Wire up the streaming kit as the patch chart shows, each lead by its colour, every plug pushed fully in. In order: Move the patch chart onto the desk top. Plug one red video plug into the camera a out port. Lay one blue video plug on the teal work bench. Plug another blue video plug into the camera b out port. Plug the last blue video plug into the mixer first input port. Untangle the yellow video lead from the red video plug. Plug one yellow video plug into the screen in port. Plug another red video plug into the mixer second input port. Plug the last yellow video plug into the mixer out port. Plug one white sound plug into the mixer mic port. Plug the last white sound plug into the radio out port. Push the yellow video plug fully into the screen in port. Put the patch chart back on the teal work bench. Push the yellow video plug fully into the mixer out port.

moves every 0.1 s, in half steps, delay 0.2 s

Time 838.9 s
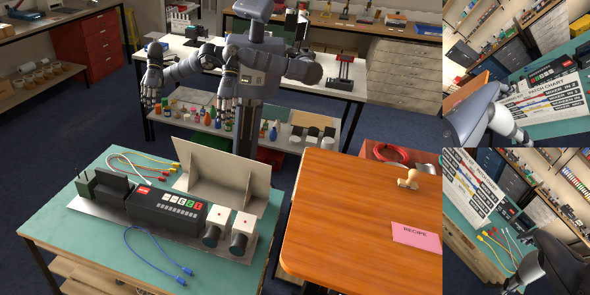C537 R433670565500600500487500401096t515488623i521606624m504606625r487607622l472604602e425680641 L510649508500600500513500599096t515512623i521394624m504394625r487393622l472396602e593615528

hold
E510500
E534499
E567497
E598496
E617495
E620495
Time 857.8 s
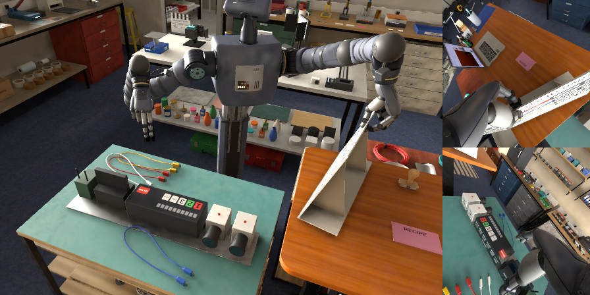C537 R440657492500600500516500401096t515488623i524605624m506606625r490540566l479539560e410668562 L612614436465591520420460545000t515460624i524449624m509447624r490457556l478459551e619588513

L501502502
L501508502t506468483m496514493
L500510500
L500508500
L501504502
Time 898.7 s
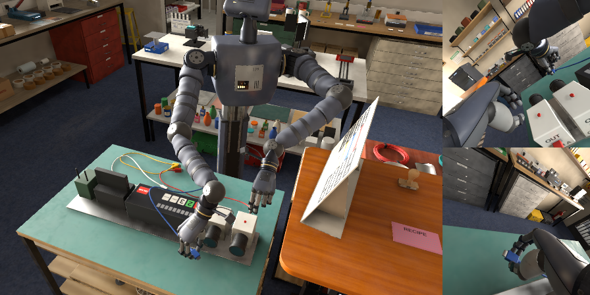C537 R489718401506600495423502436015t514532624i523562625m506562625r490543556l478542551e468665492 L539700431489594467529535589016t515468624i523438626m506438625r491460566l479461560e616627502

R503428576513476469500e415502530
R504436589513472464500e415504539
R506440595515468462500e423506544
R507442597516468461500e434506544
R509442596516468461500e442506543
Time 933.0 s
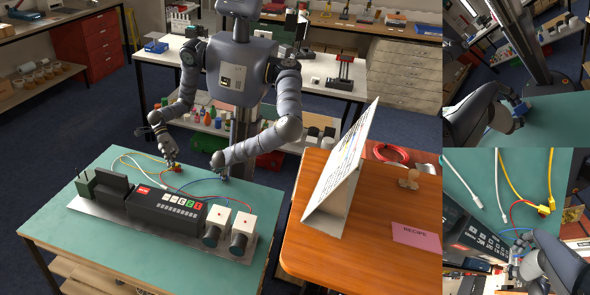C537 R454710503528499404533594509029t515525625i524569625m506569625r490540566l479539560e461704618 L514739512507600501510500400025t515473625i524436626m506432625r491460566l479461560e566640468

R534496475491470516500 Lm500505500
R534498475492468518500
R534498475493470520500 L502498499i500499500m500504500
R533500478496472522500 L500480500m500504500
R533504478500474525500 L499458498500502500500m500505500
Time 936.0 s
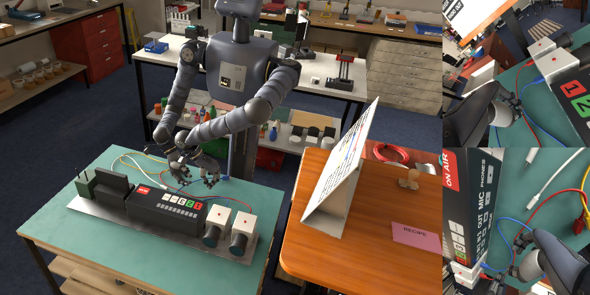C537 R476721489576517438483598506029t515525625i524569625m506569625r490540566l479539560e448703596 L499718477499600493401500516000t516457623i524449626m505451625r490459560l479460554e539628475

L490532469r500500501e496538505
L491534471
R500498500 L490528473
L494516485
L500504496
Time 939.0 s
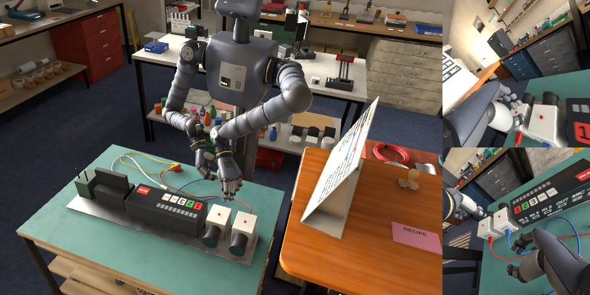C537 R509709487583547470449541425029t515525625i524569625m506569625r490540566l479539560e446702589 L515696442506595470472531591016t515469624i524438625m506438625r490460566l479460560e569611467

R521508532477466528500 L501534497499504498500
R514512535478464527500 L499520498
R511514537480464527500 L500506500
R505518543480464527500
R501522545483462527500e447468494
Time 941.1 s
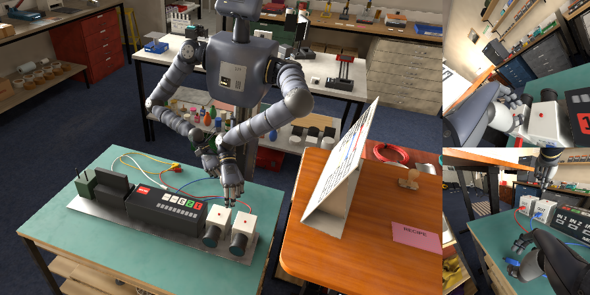C537 R515735511556583497515487402029t515525625i524569625m506569625r490540566l479539560e426691591 L517702440507594466482534592016t515469624i524438625m506438625r490460566l479460560e569615467

hold
R500500500
hold
Rt500505500i500497500m500496500 L500504500
Rt500506500i500496500m500495500 L500522500
Rm500495500 L500540500
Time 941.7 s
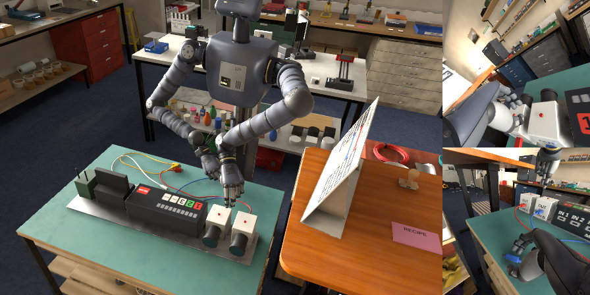C537 R515738511556583497515486402029t515525625i524568625m506569625r490540566l479539560e427692592 L517702440507594466482534592016t515469624i524438625m506438625r490460566l479460560e569615467

Rt500505500i500496500m500495500 L501544502
Rt500505500i500496500m500495500 L500538500
Rt500505500i500496500m500495500 L500528500
Rt500505500i500496500m500495500 L501518502
Rt500505500i500496501m500494500 L501516502
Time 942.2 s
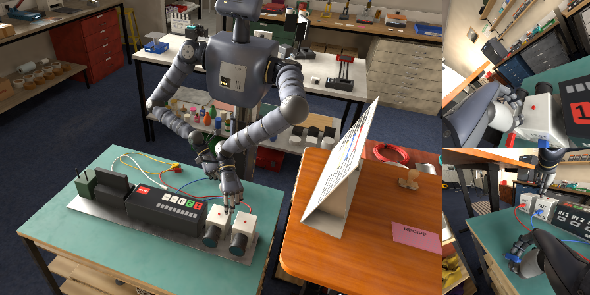C537 R515738511556583497515487402013t515533625i524562625m506561626r490540566l479539560e427692592 L517712440507594466482534592016t515469624i524438625m506438625r490460566l479460560e567621467

Rt500500499i500496500m500500499 L502518499
Rt500506498i500498499m500497498 L503518496t501505502
Rt501517494i499494497m500492496r500500498l500500498 Lt501507502
Rt503527490i498491496m499487495r500500497 Lt501508503
R500498496t503528488i498488495m499486493l501500497 Lt501510503
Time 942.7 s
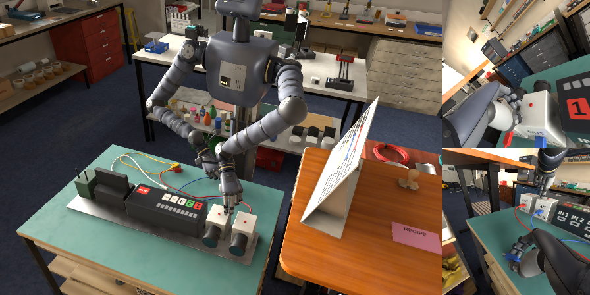C537 R515738512556583497515486402009t515535625i524559625m506559625r490540566l479539560e427691592 L516713441506594466482534592010t514463623i524438625m506438625r490460566l479460560e566623467

R500478496r500500497 Lt502511503
R499458494502502499500r500500497l501501498 Lt502512503
R495448491506506494500l500500498e486488491 Lt502513503
R493448488510510490500m499486493r500500497l500500498e486488491 Lt502514503
R488464482517518482500e495496498 Lt502515504
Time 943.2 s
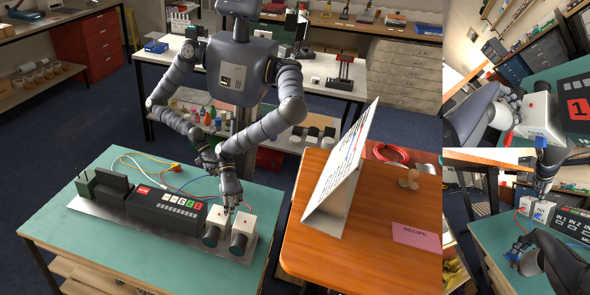C537 R515731512556582497514487402006t515537624i524559625m506558626r490540561l479540556e426691591 L516713440506594466482534592011t515464623i524438625m506438625r490460566l479460560e566623467

R484484474523526474500r500501497l500501498 Lt502515504
R482494471525528471500 Lt502516504
R485496472527530470500 Lt502517503
R482496471528530471500i497488495r499501498l500501498
R483498473528530471500 Lt502518503
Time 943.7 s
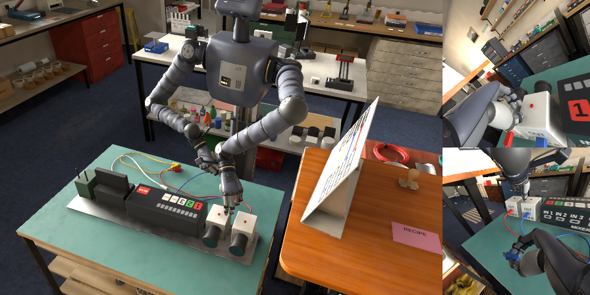C537 R513724507571571498495502400006t515537624i524559625m506558626r490541558l479541553e425690592 L516713440506594466482535592012t515465624i524438625m506438625r490460566l479460560e566622467

R483498473527530470500 Lt502519502
R484498474527532470500 Lt503519502
R483496473528532471500i498487495r500502499l500500499 Lt503520502
R484496474528530471500
R486496474525530471500e517510502 Lt503520503
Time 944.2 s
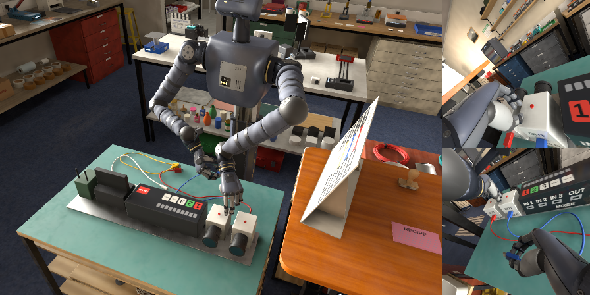C537 R508722500588547489469536412006t515537624i524559625m506558626r490542556l478542552e430694594 L517713440506594466482535592013t515466623i524438625m506438625r490460566l479460560e566622467

R487498475525530471500e520512503
R485498476528530471500 Lt502520503
R485498476528530471500 Lt503521503
R487496475527530470500
R487496475527530470500 Lt503522504
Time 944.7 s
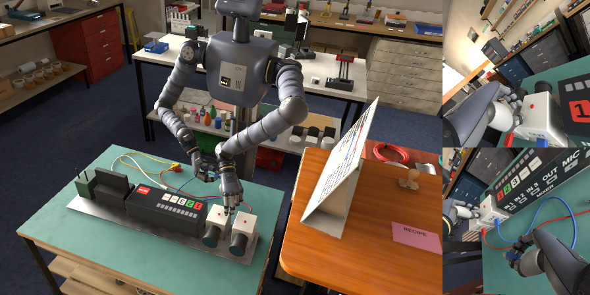C537 R505720493592526472461566435006t515537624i524559625m506558626r490543556l478542551e435697596 L517713440506594466482535592014t515467623i524438625m506438625r490460566l479460560e566622467

R487496475527530470500
R487496475528530471500
R488496477528530471500 Lt503523503
R489496474527530470500
R489496474527530470500 Lt503523502
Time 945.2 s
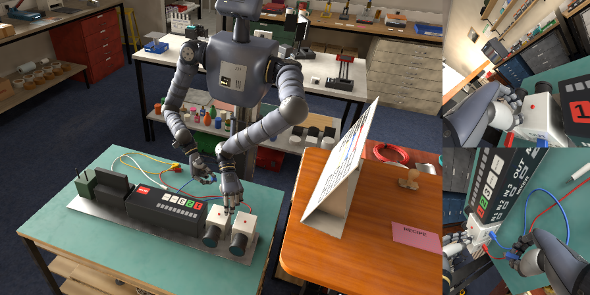C537 R501717486586510450470589466006t515537624i524559625m506558626r490543556l478542551e444702595 L517712440506594466482535592014t515467625i524438625m506438625r490460566l479460560e566622467

R489496476528530471500e530508488
R489496476526530472500e529508487
R489498474524528473500
R489508474520522478500 Lt503523502
R490516473513514486500
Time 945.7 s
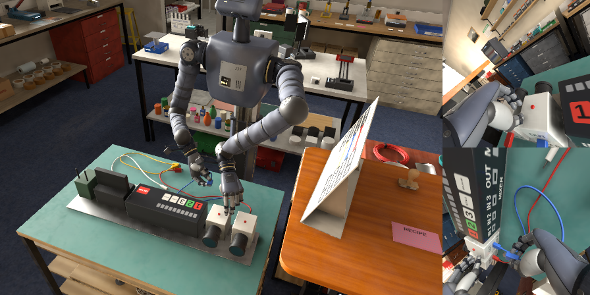C537 R498715480572503430489599493006t515537624i524559625m506558626r490543556l478542551e453704593 L517713440506594466482535592015t515467624i524438625m506438625r490460566l479460560e566622467

R489526472507508492500
R491532471504506495500
R489540472
R488544470
R491542471502500499500 Lt502523502
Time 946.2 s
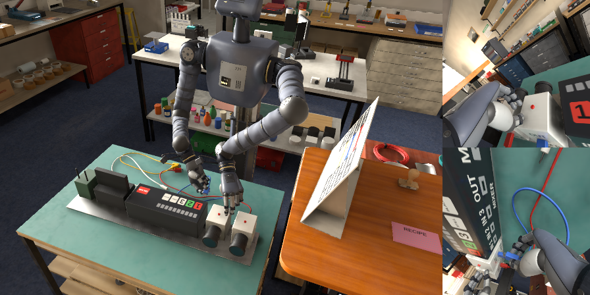C537 R495720473562503422502600505006t515537624i524559625m506558626r490543556l478542551e458705588 L517713440506594466482535592015t515468624i524438625m506438625r490460566l479460560e566622467

R490536473
R494524485
hold
hold
hold
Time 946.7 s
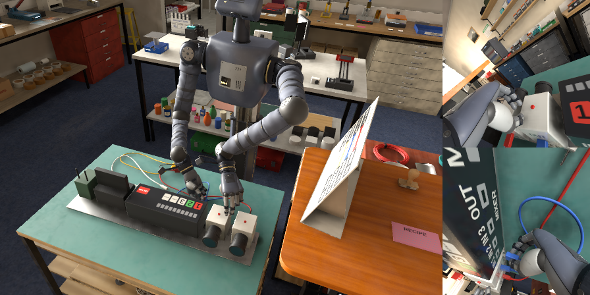C537 R493730467562503422502600506006t515537624i524559625m506558626r490543556l478542551e459705583 L517713439506594466482535592015t515468624i524438625m506438625r490460566l479460560e566622467

R498502496
hold
R497502495497500504500t504531485i497485495m500484492e486496499
R495502491490498507500t504532484i497485494m500483491e472492499 Lt503522503
R494502489487496509500t504533484e474494498
R494504489490498507500i497485493e486496496
R494502489496500505500
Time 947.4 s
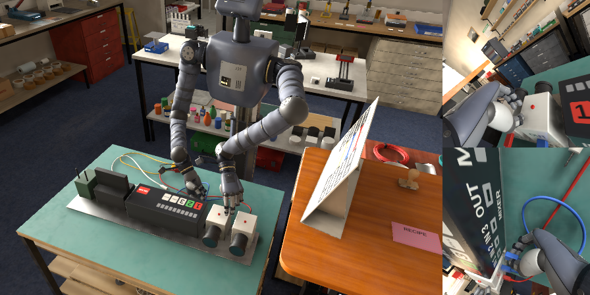C537 R492730466563502422498600501006t517537624i524558625m511558626r490543556l478542551e456704583 L517713440506594466482535592015t515468624i524438625m506438625r490460566l479460560e566622466

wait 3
Lt503521503
hold
R497504495
hold
hold
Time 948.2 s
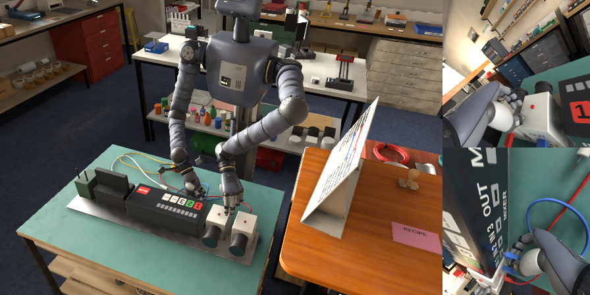C537 R492730465563501422495600498006t517537624i523558625m510558626r490543556l478542551e454703582 L517713440506594466482535592015t515468624i524438625m506438625r490460566l479460560e566622466

hold
R502504499503494496500
R503504501502492492500e478492493
R500502500502494495500
Lt502521503
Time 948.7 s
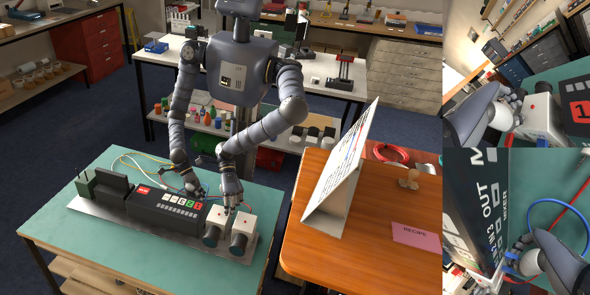C537 R492730465565501424497600498006t517537624i523558625m510558626r490543556l478542551e453703582 L517713440506594466482535592015t515468624i524438625m506438625r490460566l479460560e566622466

hold
hold
R498504496500502500500
R499504494
R497502490
R495502487 Lt502522502
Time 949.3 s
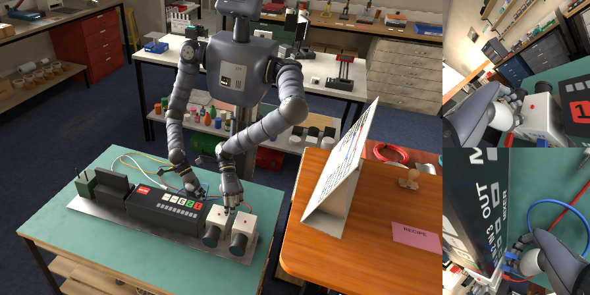C537 R492730466566500425499600498006t517537624i523558625m510558626r490543556l478542551e451702581 L517713440506594466482535592015t515467624i524438625m506438625r490460566l479460560e566622467

R495502487
R497502486
hold
R497500490 Lt502522503
hold
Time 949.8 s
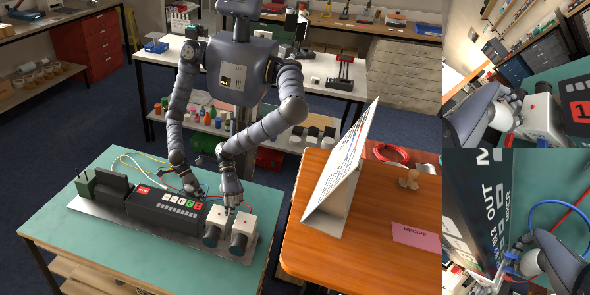C537 R492730464566500425499600499006t516537624i523558624m510558626r490543556l478542551e451702579 L517713440506594466482535592015t515468623i524438625m506438625r490460566l479460560e566622467

hold
R497500490501500497500
R495498487503500494500
R493498483503500494500
R494498480
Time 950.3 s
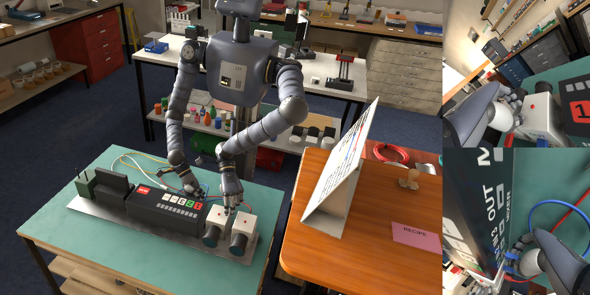C537 R492730464566500425500600500006t516537624i523558624m510558626r490543556l478542551e451702579 L517713440506594465482535592015t516468623i524438625m506438625r490460566l479460560e566622467

R495496478
R494496476
R492494472 Lt501522503
R491494471
R493494470
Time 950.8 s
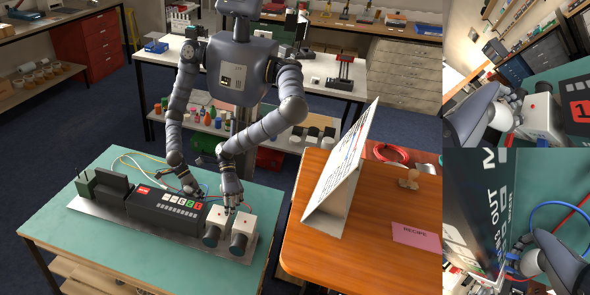C537 R491730463567500425502600502006t514537624i523557624m510558626r490543556l478542551e451701577 L517713440506594465482535592015t516467623i524438625m506438625r490460566l479460560e566623467

R491494471
R491494466 Lt500522503
R490494464 Lt500521503
R491494466
Lt499521503
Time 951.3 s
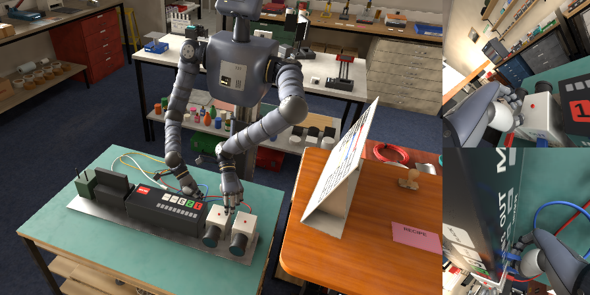C537 R490730461567500426502600502005t510537624i523557624m510558625r490543556l478542551e451700575 L517713440506594465482535592015t516468624i524438625m506438625r490460566l479460560e566623467

hold
R495494469 Lt499521503
hold
R495494473t505518494i499493498m497491496 Lt499521502
R497494477t501500500i500500501m500499500 Lt498521502
R499494480t500498500i500501500m500501500
Rt501498500i500503500m501502500
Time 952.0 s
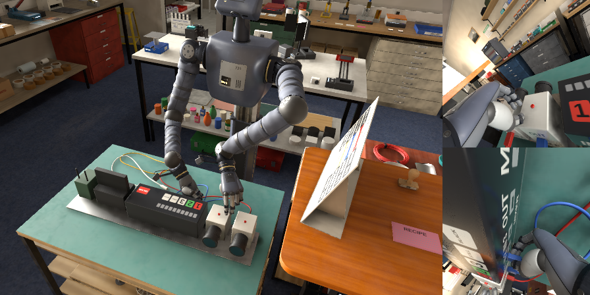C537 R490730461567500426502600502006t508537624i522558624m509559626r490543556l478542551e451700575 L517713440506594465482535592015t516467624i524438625m506438625r490460566l479460560e566623467

R492492489t501497500i501505500m501504500
R478490501t502493500i501509501m500507500r500499502l500499501
R469488514t504493500i502510501m498506499r500496504l501497503
R470482525t505496500i502510501m498502499r500499505l501498505
R481468537i501505500m498499499r500497505e469500539
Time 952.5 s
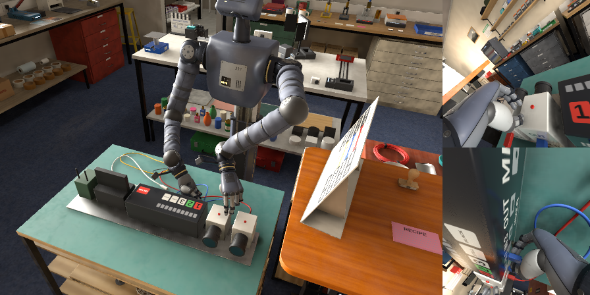C537 R487729461566500425502600501019t510531624i523564625m510566626r490543556l478541551e450700576 L517712440506594466482535592016t515469624i524438625m506438625r490460566l479460560e566622466

R492446545i500498500m498498500r500500506
R501438545496496505500t501500500i500494500l500501503
R505446538490490512500r500501503
R505462527484482520500r500500502l500500502 Lt500520502
R505478513477478528500l500500501
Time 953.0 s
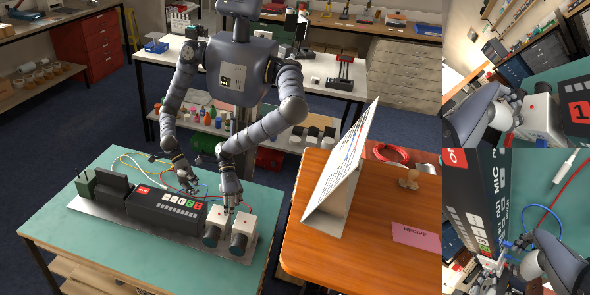C537 R484716473567500426499600498023t514528624i524567625m506565625r490540564l478540557e443700587 L516713440506594466482535592016t514468624i524438625m506438625r490460566l479460560e566622466

R505490504475476534500l500500501 Lt501519502
R504492503475474534500l501500501
R505492504475474534500 Lt501519503
R503494505473474535500
R504494507473474535500l500499501
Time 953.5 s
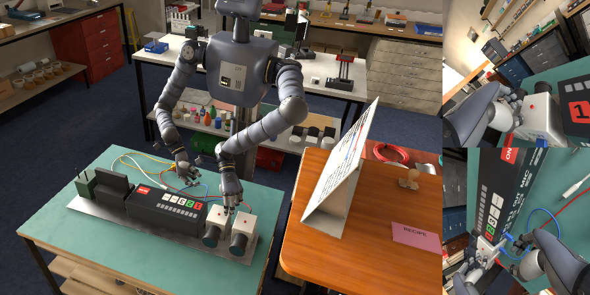C537 R486711478581507442473593474022t514528624i524565625m506565625r490540566l479540559e436697589 L516713440506594466482535592016t514468624i524438625m506438625r490460566l479460560e566622467

R500496509475474534500
R497498511477474533500
R494500514477472533500e463476506
R492504518477472533500e462472509
R486506521477472533500
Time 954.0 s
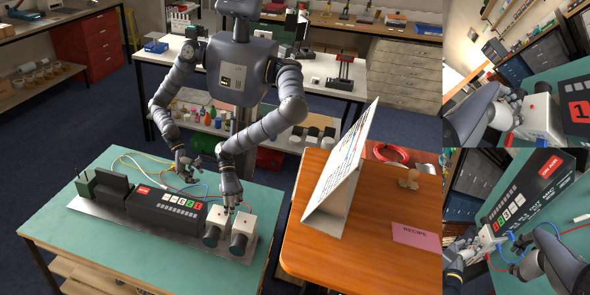C537 R487710482589524460456571444022t514528624i524565625m506565625r490540566l479539560e429693590 L516713440506594466482535592015t515468624i524438625m506438625r490460566l479460560e566622467

R485508524478470535500 Lt501519502
R483510527479470534500
R480510531479470534500
R479512534479470534500
R475512538481468533500 Lt501518503
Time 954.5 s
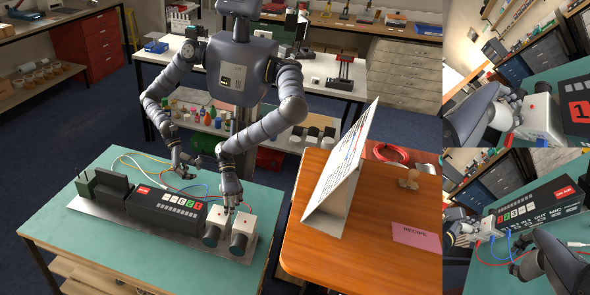C537 R483712491586546478457541419022t514528624i524565625m506565625r490540566l479539560e419685594 L516713440506594466482535592015t515468624i524438625m506438625r490460566l479460560e566622467

R471510543481468533500
R465512548480466531500
R461514555482466530500
R459516558485466531500
R458518561487466530500
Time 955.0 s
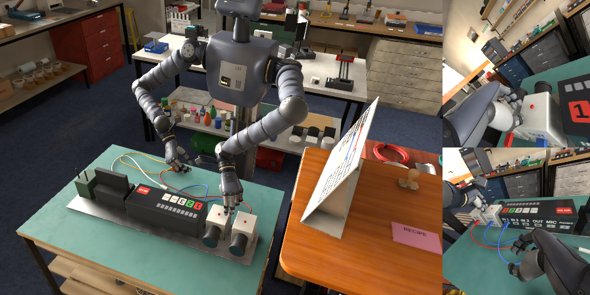C537 R475716505572569491476512404022t514528624i524565625m506565625r490540566l479539560e409674602 L516713440506594466482535592015t515468624i524438625m506438625r490460566l479460560e566622466

R464528551488470524500
R475544534491478516500
R486552516496488509500
R493550504498496505500
R497536499
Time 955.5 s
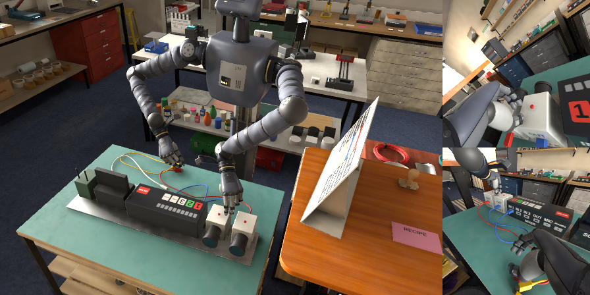C537 R465723518557582498500498400022t514528624i524565625m506565625r490540566l479539560e402661611 L516713440506594466482535592015t515468624i524438625m506438625r490460566l479460560e566622466

R499518498
hold
hold
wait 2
R500500496
R501500493
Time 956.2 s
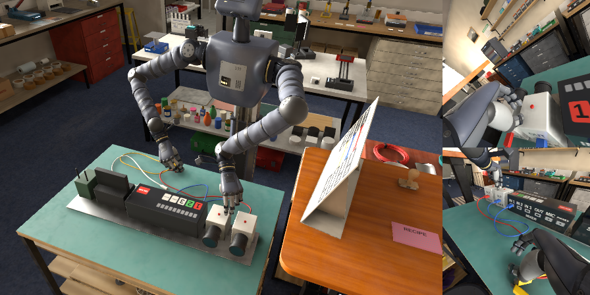C537 R465730520555584499501497400022t514528624i524565625m506565625r490540566l479539560e403663610 L516713440506594466482535592015t515468624i524438625m506438625r490460566l479460560e566622466

hold
hold
hold
R498512510504498498500
R497524520504496500500
R496534514503498501500
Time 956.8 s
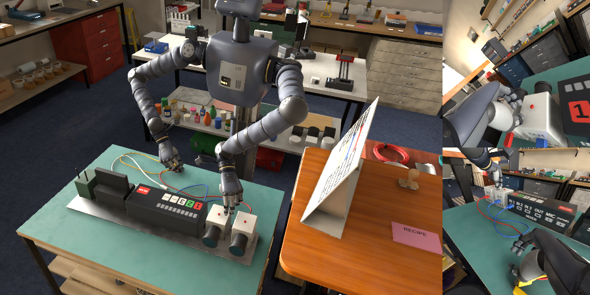C537 R465730519555584499501497400022t514528624i524565625m506565625r490540566l479539560e403664610 L516713440506594466482535592015t515468624i524438625m506438625r490460566l479460560e566622466

R497536504
R489526497502500499500
R478512496
R470504495
R475502495e490482494
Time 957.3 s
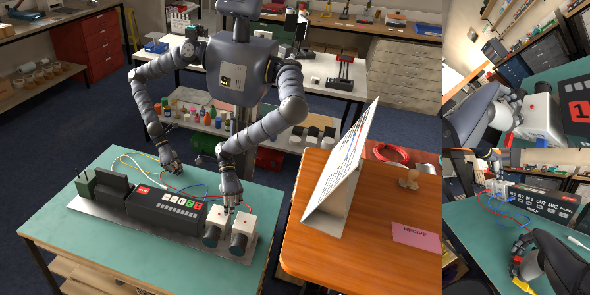C537 R464738523555583501503500400022t514528624i524565625m506565625r490540566l479539560e403664610 L516713440506594466482535592015t515468624i524438625m506438625r490460566l479460560e566622466

R486502496t501500500
R494502497t501500501
hold
hold
hold
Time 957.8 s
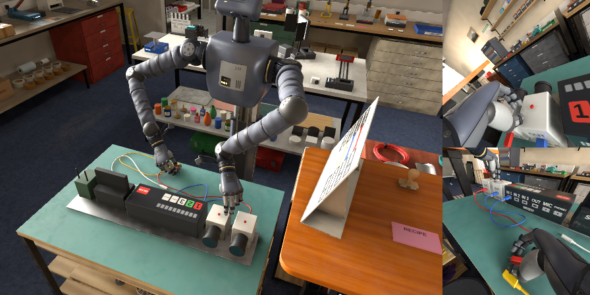C537 R459738523555583501503500400022t515528624i524565625m506565625r490540566l479539560e401661609 L516713440506594466482535592015t515468624i524438625m506438625r490460566l479460560e566622466

Rt499506499i500496500m500496500
Rt499507499i500495500m500495500
Rm500495500
Rt500505500i500495500m500495500
Ri500495500m500495500 Lt501519502
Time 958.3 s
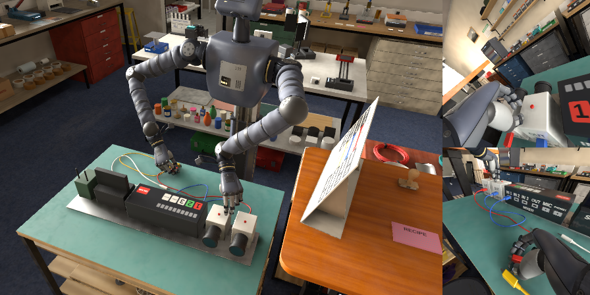C537 R458738523555584501503500400014t515533624i524562625m506562625r490540566l479539560e401661609 L516713440506594466482535592015t515468624i524438625m506438625r490460566l479460560e566622466

Rt500499500i500495500m500500499
Ri500495500m500501500
Rt500503499i499499500m500498499
Rt501510498i499498499m500495499r500500499l500500499
Rt502516496i499496498m500493498r500500497l501500497 Lt501518503
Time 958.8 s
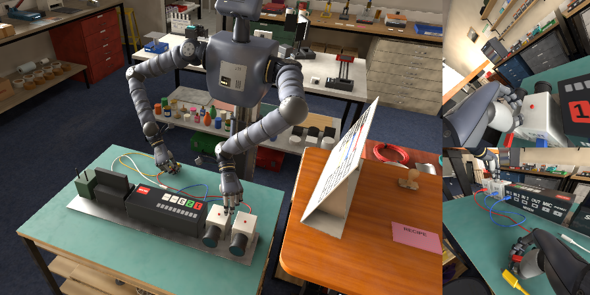C537 R458738523555584501503500400011t515532625i524556626m506560625r490540566l479539560e401661609 L516713440506594466482535592015t515468624i524438625m506438625r490460566l479460560e566622466

Rt502517495i499494497m499492497
Ri498493497r500500497l501501497
Rr500500497l501501497
hold
Rt501514495m500492497r500500497l500500498
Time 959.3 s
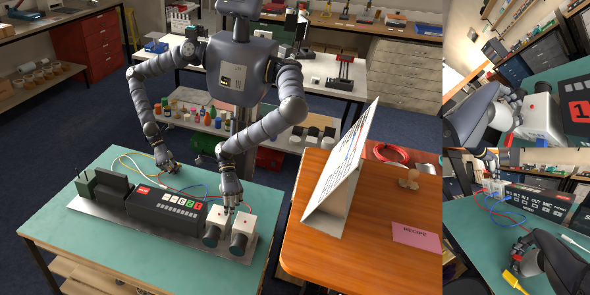C537 R459738523555584501503500400007t515536624i524557625m506559625r490540563l479539556e401661609 L516713440506594466482535592015t515468624i524438625m506438625r490460566l479460560e566622467

Rr500500497l500500498 Lt501518503
hold
Rr500501497l500501498
R502502495
R514500488500508500500
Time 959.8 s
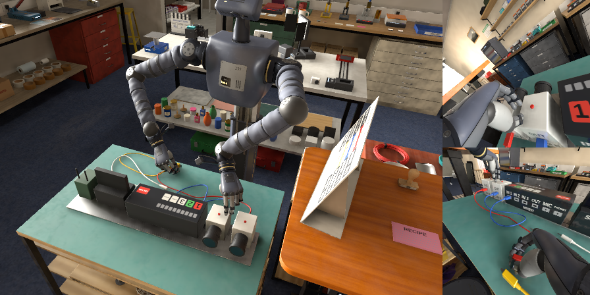C537 R459738523555584501503500400007t515536624i523557625m506558625r490540559l479540553e401661609 L516713440506594466482535592015t515468624i524438625m506438625r490460566l479460560e566622467

R527498479500516500500r499501499l500501499
R533498473500518500500
R531500474500518500500t499510497i500495499m500495498r500501499l500501499
R528504476500518500500r500502499
R524504478500516500500
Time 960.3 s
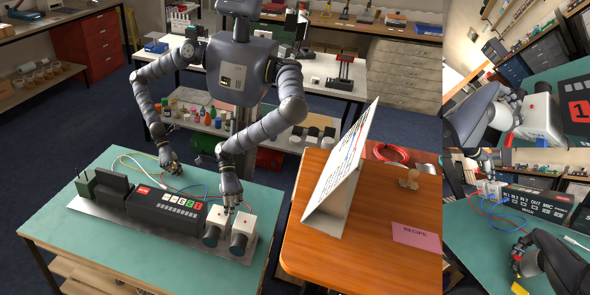C537 R464737518555584495492500400006t516536624i523556625m506557625r490541557l478541551e405667610 L516713440506594466482535592015t515468624i524438625m506438625r490460566l479460560e566622467

R515502485500510500500
hold
hold
hold
hold
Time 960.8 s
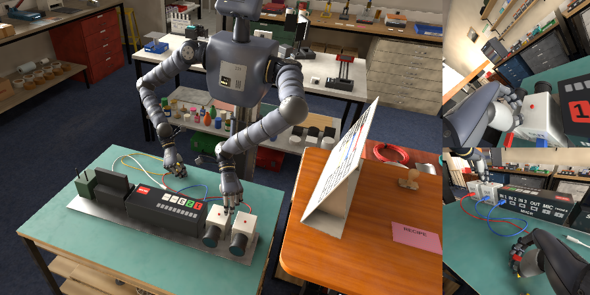C537 R468738515554584490483500402006t516536624i524556626m507558625r490543556l478542551e412676613 L516713440506594466482535592015t515468624i524438625m506438625r490460566l479460560e566622467

hold
hold
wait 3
Rt499507498i499497499m499496498
Rt500502500i500499500m500499500
Rt500499500i500501500m500501500
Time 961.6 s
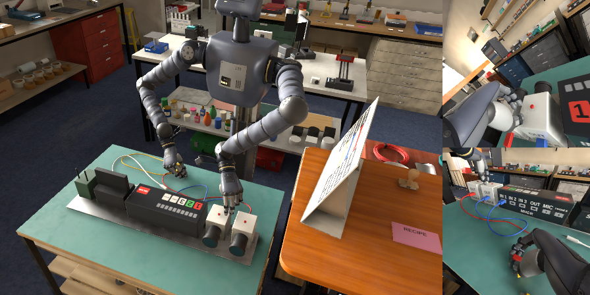C537 R468738515554584490483499402006t516536624i524556626m507558625r490543556l478542551e412676613 L516713440506594466482535592015t515468624i524438625m506438625r490460566l479460560e566622466

Rt500498500i500502500m501503500
Rt500497500i500504500m500504500
Rt500496500i500506500m500505500
Rt500494500i500508500m500506500r500499502l500499501
Rm500504500r500498506l501498505
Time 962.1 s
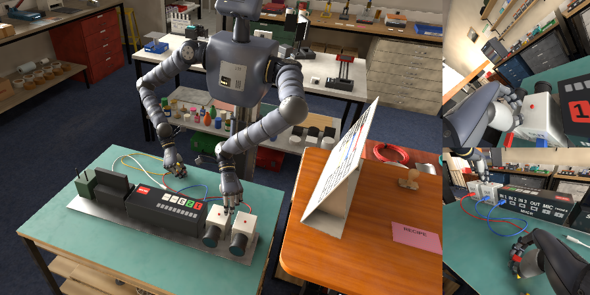C537 R468738515554584490483499402011t516533625i524558626m507560625r490543556l478542551e412676613 L516713440506594466482535592015t515468624i524438625m506438625r490460566l479460560e566622466

Rr500498505l500498504
Rt499499500r500497505l501498506
Rr500498503
Rr500499503l501500504
Rl500500502
